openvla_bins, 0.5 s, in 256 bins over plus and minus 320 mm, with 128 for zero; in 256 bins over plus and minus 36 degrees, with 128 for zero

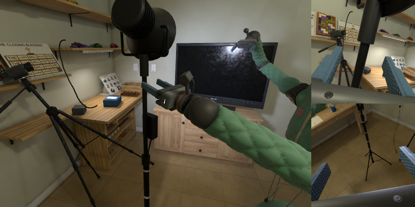R 583 -364 1136, -66 61 -44, -68 -24 69, 110. L -11 -68 578, -71 -46 54, 68 -24 69, 64. Base. Camera 1458, 0 -95 -32

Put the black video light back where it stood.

128 128 128 128 128 128 255 114 118 140 128 128 129 114 128 128 129
